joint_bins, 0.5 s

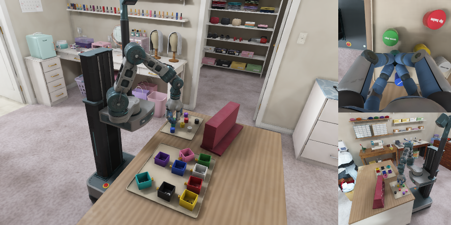R joints 76 -119 15 118 0 47 80, 347 68 47, 0 -1 -100, 80 -60 0, 10, tips 0 -13 158, 14 0 158, 0 16 157, -15 0 158. Torso joints 525. Base. Camera 765 -961 744, -35 79 -50, 90 43 5

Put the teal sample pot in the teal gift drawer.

139 140 105 130 127 149 121 0 128 128 128 128 128 128 128 128 128 128 128 128 128 128 128 128
